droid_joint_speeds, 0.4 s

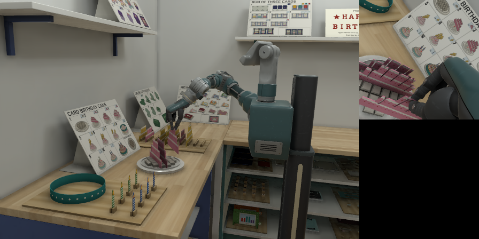R joints 119 45 -99 129 76 -68 64, 456 -25 175, 8 -1 -100, 90 42 7, 0, tips 15 38 125, 17 51 126, 7 44 68, -10 41 61, -21 40 55. Torso joints 533. Base. Camera 84 1333 504, 24 -95 -20, -97 -25 2

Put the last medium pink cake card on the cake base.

[-0.15, -0.28, -0.03, -0.15, -0.17, 0.13, 0.02, 1.00, 0.000, 0.000, 0.000, 0.000, 0.000, 0.000, 0.000, 0.000, 0.000, 0.000, 0.000, 0.000, 0.000, 0.000, 0.000, 0.002, 0.000, 0.000, 0.000]
